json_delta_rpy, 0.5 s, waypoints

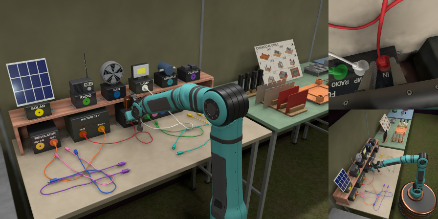R 768 226 52, 71 18 -68, -25 97 0, 28. Base. Camera -638 446 819, 86 -25 -45, -28 -96 -1

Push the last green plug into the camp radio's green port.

{"arm": {"position": {"x": -40.4, "y": -37.7, "z": 40.3}, "rotation": {"roll": 0.5, "pitch": -0.7, "yaw": 0.0}, "grip": 0.31}, "base": {"forward": -0.1, "left": -0.1, "turn_left": 0.0}}
